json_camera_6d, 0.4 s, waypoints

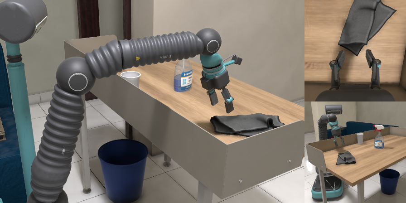R 226 10 1186, 28 78 55, 55 34 -76, 59. Camera 1322, 1 -92 -39
{"arm": {"position": [0.226, 0.010, 1.186], "rotation": [0.784, -0.521, 0.338, 0.553, 0.337, -0.762], "gripper": 0.059}}

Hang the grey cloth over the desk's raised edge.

{"arm": {"position": [0.227, 0.016, 1.181], "rotation": [0.791, -0.511, 0.337, 0.545, 0.338, -0.767], "gripper": 0.059}}
